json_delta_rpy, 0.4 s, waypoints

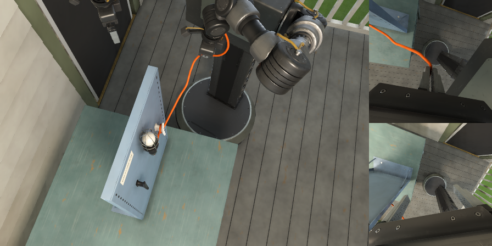R 400 -298 1355, -5 -2 -100, -67 -74 5, 110. L 277 1 1272, -7 -12 -99, -96 -28 10, 6. Camera 861 269 2233, -31 -19 -93, -53 85 0

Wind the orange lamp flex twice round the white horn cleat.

{"right": {"position": {"x": -0.5, "y": -1.1, "z": -0.3}}, "left": {"position": {"x": 71.3, "y": -4.5, "z": 112.6}, "rotation": {"roll": 1.5, "pitch": -10.1, "yaw": -0.6}, "grip": 0.00}}
